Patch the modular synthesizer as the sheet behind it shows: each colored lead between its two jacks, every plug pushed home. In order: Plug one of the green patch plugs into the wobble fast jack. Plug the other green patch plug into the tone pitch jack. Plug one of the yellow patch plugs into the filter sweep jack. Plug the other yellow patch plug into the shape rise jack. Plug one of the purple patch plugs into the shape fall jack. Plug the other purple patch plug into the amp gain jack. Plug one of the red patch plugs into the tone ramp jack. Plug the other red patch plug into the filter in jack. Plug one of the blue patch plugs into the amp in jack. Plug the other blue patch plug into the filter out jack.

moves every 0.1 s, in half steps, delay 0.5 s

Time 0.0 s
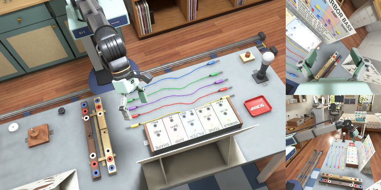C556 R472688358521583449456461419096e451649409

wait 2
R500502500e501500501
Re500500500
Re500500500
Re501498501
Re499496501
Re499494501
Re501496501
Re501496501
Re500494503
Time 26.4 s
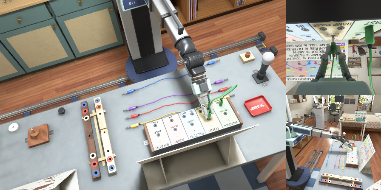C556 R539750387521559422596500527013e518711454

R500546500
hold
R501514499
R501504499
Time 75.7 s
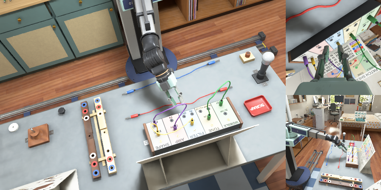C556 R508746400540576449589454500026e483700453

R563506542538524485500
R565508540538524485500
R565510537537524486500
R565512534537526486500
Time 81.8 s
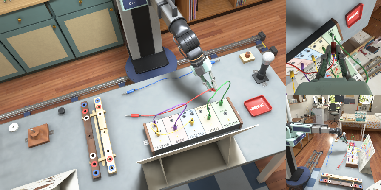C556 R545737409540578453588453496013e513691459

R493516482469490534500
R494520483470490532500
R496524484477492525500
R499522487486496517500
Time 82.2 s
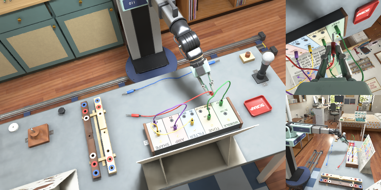C556 R542737405534573440594468514013e514694462

R499516493493498510500
R500508497
hold
hold
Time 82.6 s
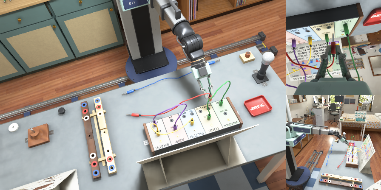C556 R541740402525566429596491525013e517700465

R500514500
R499526499
R499534499
R500534500
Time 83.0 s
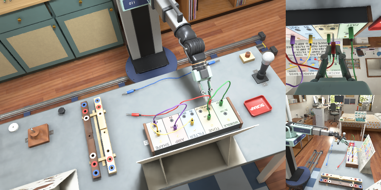C556 R540743400521563425596500527013e518704465

R500540500
R500548500
R500552500
R500556500
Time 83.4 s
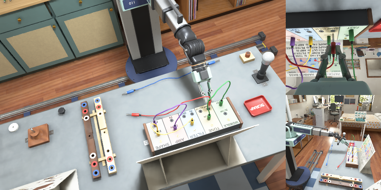C556 R540746400521563425596500527013e518706465

R500548500
R499530499
R499520499
R499508499
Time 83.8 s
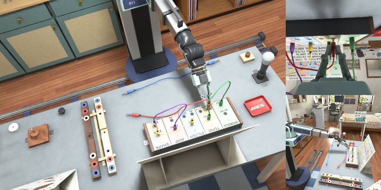C556 R540752400521562424596500527013e518711465

hold
R500506500
hold
hold
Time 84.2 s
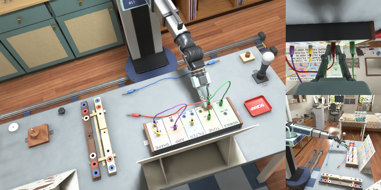C556 R540755400522560423596500528013e518716466

R500502500500500500500
hold
hold
hold
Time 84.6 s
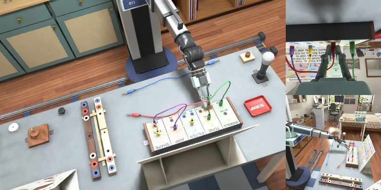C556 R540755400522561424596500527013e518715466

R500500500
hold
hold
hold
R500500500500500500510
R500500500500500500509
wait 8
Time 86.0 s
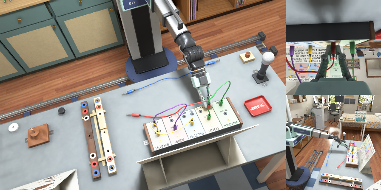C556 R540755400522561424596500527013e518715466

R486488525506500514500
R471476548508502528500
R463468556508500540500
R461472546510500544500
R459478532512498544500
R455480525515496544500
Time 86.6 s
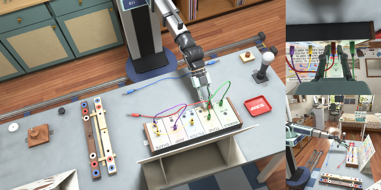C556 R540755400521561424596501527022e518715466

R450482521518494544500
R446484519521494544504
R442486515522492543500
R436488512524492541500
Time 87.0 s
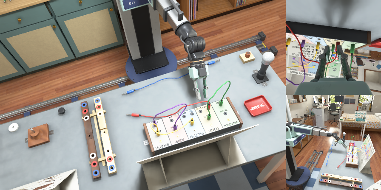C556 R534750409506569428594521528022e519708472

R432490505525490537500
R428492501527490536500
R422496498529488536500
R419500495531488534500
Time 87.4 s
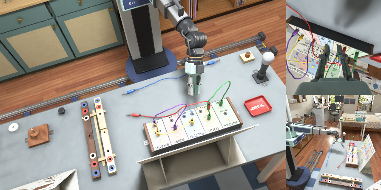C556 R525747413490576436584541535022e520701472

R417502489532486533500
R414504487532486530500
R414508484534484529500
R415510482534484529500
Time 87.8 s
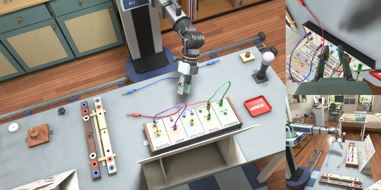C556 R513745414476581447571553547026e518697468

R415514480535484527500
R418516477537484526500
R422518475537484523500
R427520474537484523500
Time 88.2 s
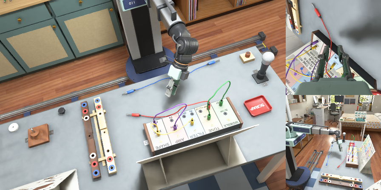C556 R498746412463584460555554563026e512696460

R434524475538484522500
R438526477541484519500
R446526477542486517500
R453526478542486514500
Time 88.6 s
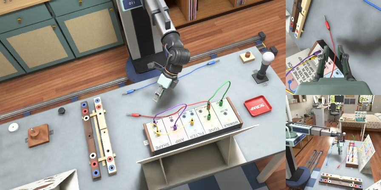C556 R484748408453585474540546579026e504698449

R461530480542488512500
R469532483542488509500
R476532487534492506500
R486530491523494503500
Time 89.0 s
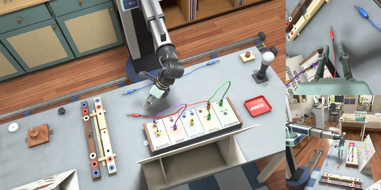C556 R472752404445583489526530592026e499702437

R493520496
hold
hold
hold
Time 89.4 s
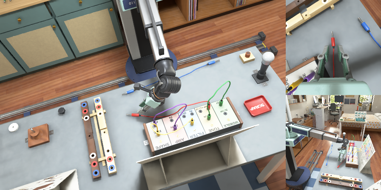C556 R465758401440579505518507598026e495708424

R477524503500498500500
R460548503500494500500
R462552504
R479538501
